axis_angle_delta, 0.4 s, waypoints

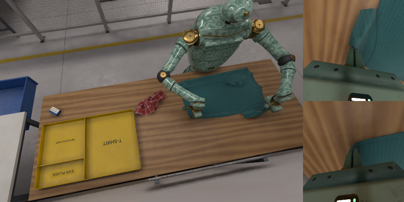R 532 -266 42, 12 2 -99, -99 -4 -12, 4. L 598 249 81, 12 -1 -99, -99 -5 -12, 4. Base. Camera 853 -620 1137, -42 5 -91, 18 98 -3

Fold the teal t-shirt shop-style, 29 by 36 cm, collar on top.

right position: -1.6 -0.2 1.1; rotation: 0.02 -1.00 0.00 4.2; gripper: 0.2
left position: -3.5 -0.1 3.3; rotation: 0.07 -1.00 0.00 3.9; gripper: 0.3
base: 0.0 0.0 0.0
